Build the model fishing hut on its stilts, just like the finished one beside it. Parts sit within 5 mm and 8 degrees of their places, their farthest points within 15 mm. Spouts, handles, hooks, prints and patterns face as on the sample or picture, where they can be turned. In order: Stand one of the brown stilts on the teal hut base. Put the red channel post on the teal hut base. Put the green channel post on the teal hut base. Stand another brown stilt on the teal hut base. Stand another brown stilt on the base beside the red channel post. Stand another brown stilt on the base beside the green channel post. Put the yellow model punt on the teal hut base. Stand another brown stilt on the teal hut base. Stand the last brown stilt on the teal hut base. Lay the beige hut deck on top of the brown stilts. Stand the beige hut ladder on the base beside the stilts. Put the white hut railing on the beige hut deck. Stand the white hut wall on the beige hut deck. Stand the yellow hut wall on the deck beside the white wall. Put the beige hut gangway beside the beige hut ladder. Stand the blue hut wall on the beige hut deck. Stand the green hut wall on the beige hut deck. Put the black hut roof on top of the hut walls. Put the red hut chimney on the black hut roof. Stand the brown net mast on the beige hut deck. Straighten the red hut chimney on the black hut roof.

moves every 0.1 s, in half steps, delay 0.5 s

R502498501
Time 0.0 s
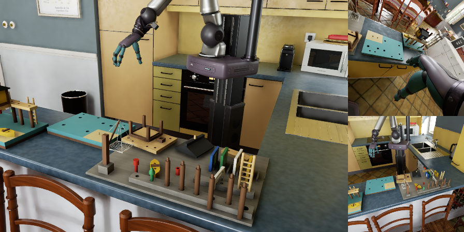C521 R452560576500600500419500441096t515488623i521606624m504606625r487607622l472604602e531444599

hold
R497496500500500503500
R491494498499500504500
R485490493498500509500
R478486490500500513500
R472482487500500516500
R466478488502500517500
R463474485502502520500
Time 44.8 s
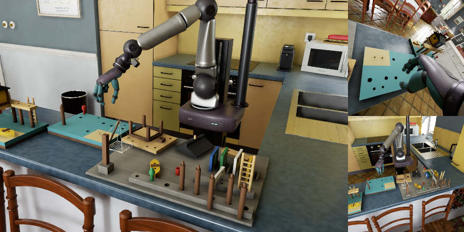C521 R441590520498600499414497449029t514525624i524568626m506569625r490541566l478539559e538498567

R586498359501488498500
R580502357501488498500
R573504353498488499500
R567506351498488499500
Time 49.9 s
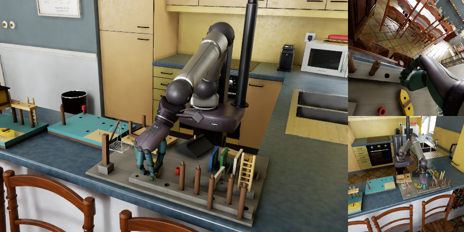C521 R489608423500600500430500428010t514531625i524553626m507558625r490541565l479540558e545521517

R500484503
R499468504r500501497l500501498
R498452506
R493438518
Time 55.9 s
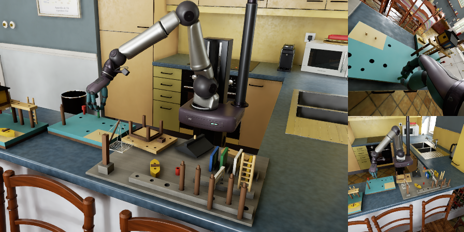C521 R423604538497600503427500431009t515533624i524555625m506559625r490544556l478542551e516504558

hold
R502502501
hold
hold
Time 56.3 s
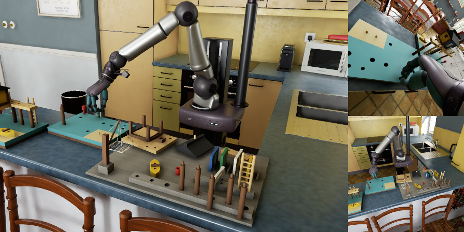C521 R422606538497600503427500432009t515533624i524555625m506559625r490544556l478542551e514505558

Rt501505499i500499500m500497499
R502500501t500499500i500499500m500499500
Rt500498500i500502500m500502500
Rt500496500i500504500m500504500
Rt500494500i501512500m500507500r500499502l500499501
Ri500510500r500498505l501497503
Rt500498500m500503500r500498504l500499504
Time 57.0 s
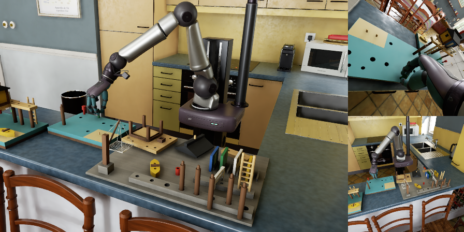C521 R423607538497600503427500432010t515532624i524556626m507560625r490544556l478542551e514505558

Rt500501500i499502500r500498507l501499503
Rl501500506
R502496501r500499505
R502490501
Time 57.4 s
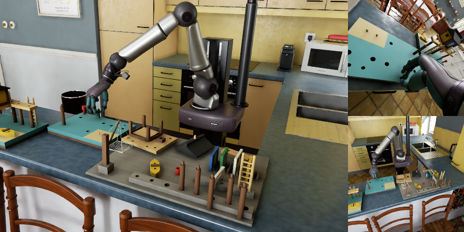C521 R423607538497600503427500431023t515527624i525565625m507566625r490542558l478541552e514505558

R502480501
R504470498
R512458492
R528452479t500499500
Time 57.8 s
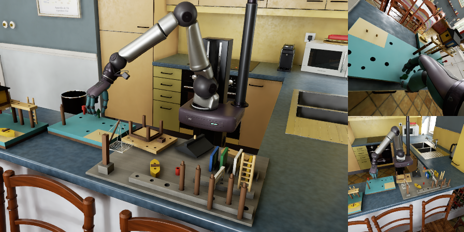C521 R423607538497600503427500431024t515527624i524567625m507566625r490540564l479539557e514505558

R548450459
R569454440498500499500
R584456422
R596460408498498499500
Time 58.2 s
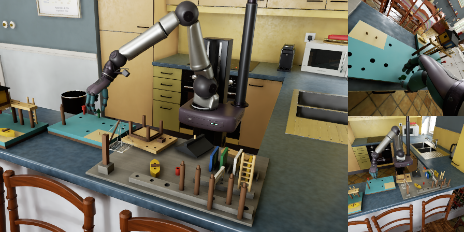C521 R423604538497600503427500431024t515527624i524567625m507566625r490540566l479540559e515504558

R605462397
R607464391
R609468385498498499500
R606470382
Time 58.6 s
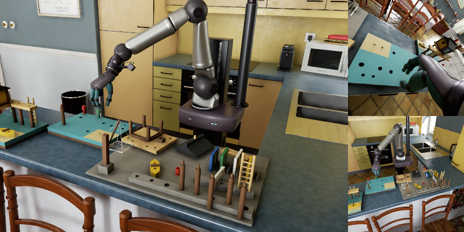C521 R433595529498600503427500432025t515527624i524567625m507566625r490540566l479540559e528500562

R604474378
R601476376498500499500
R599478375
R596480372498500499500
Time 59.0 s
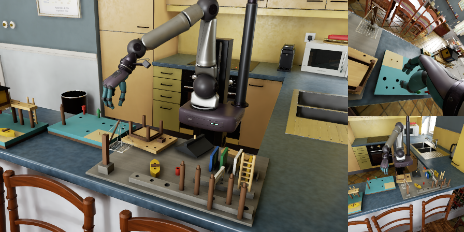C521 R451589510498600503428500431025t515527624i524567625m507566625r490540566l479540559e538498569

R593482370
R590484367497498497500
R589486366e520514421
R587488365e525520412
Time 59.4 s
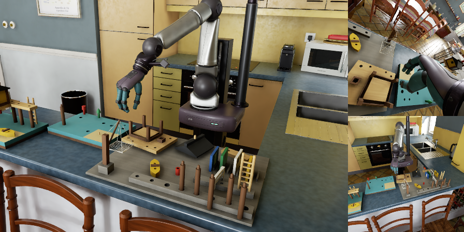C521 R468585489498600502429500430025t515527624i524567625m507566625r490540566l479540559e541498570

R584490362
R580494361
R575496360498498499500
R571500365
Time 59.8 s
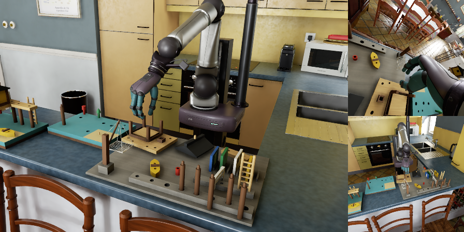C521 R484582467499600502429500430025t515527624i524567625m507566625r490540566l479540559e542499560

R565504370
R556510383
R545514400
R533520424496500499500
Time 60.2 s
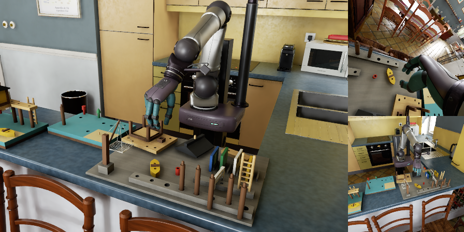C521 R496581446499600502429500429025t515527624i524567625m507566625r490540566l479540559e546503547

R524522445
R514522467
R507516482
hold
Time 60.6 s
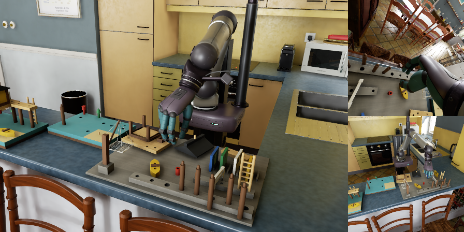C521 R508582421499600501430501429025t515527624i524567625m507566625r490540566l479540559e549514527

hold
R497500503
hold
hold
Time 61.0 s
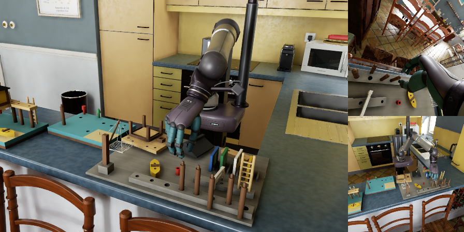C521 R511586414500600500430500429025t515527624i524567625m507566625r490540566l479540559e550519520

hold
hold
hold
hold
R496496505
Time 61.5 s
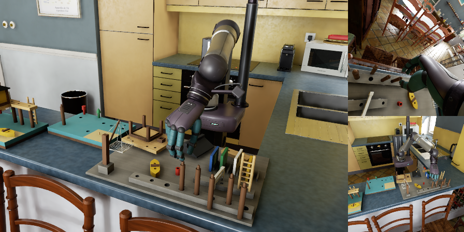C521 R511587413500600500430500429025t515527624i524567625m507566625r490540566l479540559e550519520

hold
hold
hold
hold
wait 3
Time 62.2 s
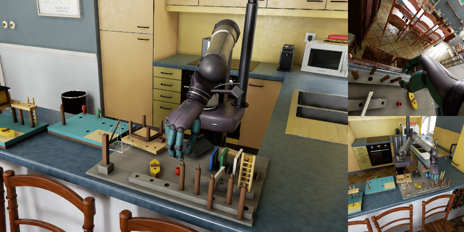C521 R511587413500600500430500429025t515527624i524567625m507566625r490540566l479540559e550519520

R500506503
R500516503
R499536504
R499554504
R499568504500498500500
R499574504
R497566503
R499552502t500504500i500495500m500495500
R499532502
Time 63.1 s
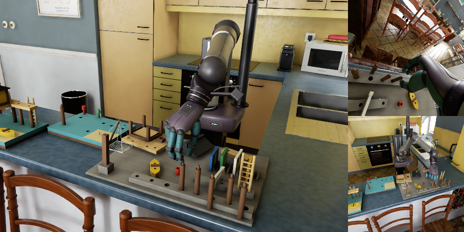C521 R511589413500600500430500429025t515527624i524567625m507566625r490540566l479540559e550519520

R500518503t500504500i500495500m500495500
Rt500504500i500495500m500495500
Ri500495500m500495500
Rt500504500i500495500m500495500
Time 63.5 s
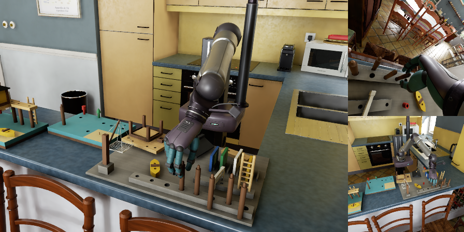C521 R511602414500600500430500428025t515527624i524567625m507566625r490540566l479540559e551523516

Rt500504500i500494500m500495500
Rt500499500i500494500m500499500
Ri500494500
Rt500507498i499498499m499496498
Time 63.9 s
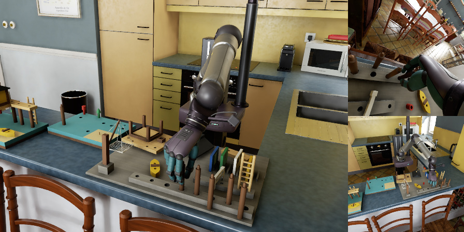C521 R511606414500600500430500428013t515532624i524560626m507560625r490540566l479540559e552523516

Rt501514496i499498498m499494497r500500497l500500497
Rt502515496i499498498
Rt501513496i499496497m500493497
Rt501511497i498495498r500500497l501501498
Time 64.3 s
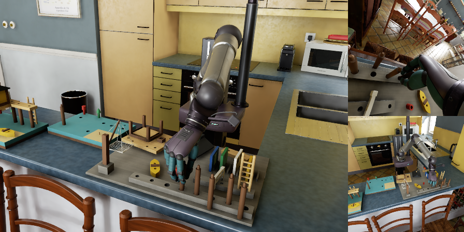C521 R511606414500600500430500428007t515533625i524554626m507557626r490540566l479540559e552523516

Rt500510497l501501498
R499494504r500500497l500501498
R499484504
R499470504r500500497l500500498
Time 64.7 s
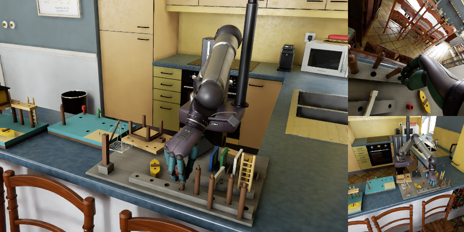C521 R511606414500600500430500428004t516536624i524554625m506556625r490540563l479540557e552523516

R497456503
R493444512
R483432527r499501498l500501498
R467428553500502500500
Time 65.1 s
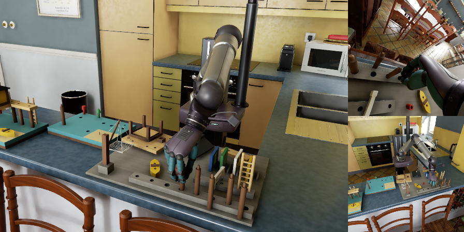C521 R511606414500600500430500428005t516535624i523554625m506556626r491540561l479541555e552523516

R450430578
R433440598t500511497r500502499
R422448612
R414458618501502498500
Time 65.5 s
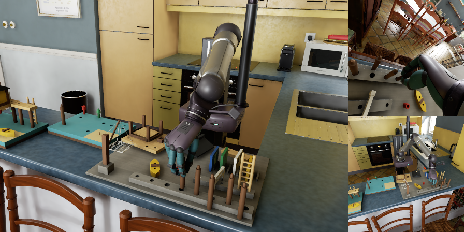C521 R510600414500600500430500428005t515535624i523554625m506556626r491540558l479541553e551521518

R407466623
R402474624
R397480623
R394484620
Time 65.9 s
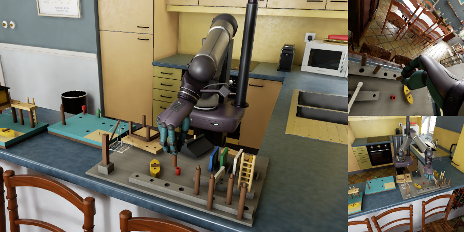C521 R502587427500600500430499429005t515535624i523554625m506556626r490542556l478542551e547510532

R391488618500502500500
R387492617
R384496614502502501500
R382500610502502501500
